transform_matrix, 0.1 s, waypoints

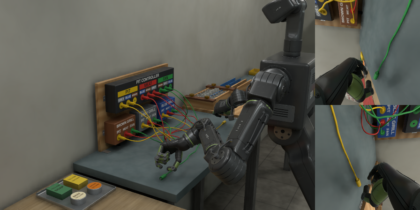R 415 -359 36, 7 -70 -72, 99 10 0, 9, tips 18 30 107, 18 64 108, 6 43 74, -10 40 66, -21 39 60. L 365 360 37, 2 71 -70, -100 1 -2, 9, tips 18 -30 106, 18 -64 108, 7 -44 74, -10 -40 66, -21 -39 59. Base. Camera -276 1438 653, 50 -82 -28, -85 -52 0
right matrix: -0.075 0.995 0.069 0.415 0.711 0.102 -0.696 -0.359 -0.699 -0.003 -0.715 0.036; gripper: 0.009; thumb: 0.018 0.030 0.107; index: 0.018 0.064 0.108; middle: 0.006 0.043 0.074; ring: -0.010 0.040 0.066; little: -0.021 0.039 0.060
left matrix: 0.004 -1.000 0.018 0.365 -0.704 0.010 0.710 0.360 -0.710 -0.016 -0.704 0.037; gripper: 0.009; thumb: 0.018 -0.030 0.106; index: 0.018 -0.064 0.108; middle: 0.007 -0.044 0.074; ring: -0.010 -0.040 0.066; little: -0.021 -0.039 0.059
base: 0.000 0.000 0.000

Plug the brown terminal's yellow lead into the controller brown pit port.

right matrix: -0.061 0.996 0.060 0.414 0.712 0.086 -0.697 -0.359 -0.700 0.000 -0.714 0.034; gripper: 0.010; little: -0.022 0.039 0.060
left matrix: 0.007 -1.000 0.010 0.365 -0.704 0.002 0.710 0.359 -0.710 -0.012 -0.704 0.034; thumb: 0.017 -0.030 0.107; index: 0.017 -0.064 0.108; little: -0.021 -0.038 0.059
base: 0.001 0.000 0.000
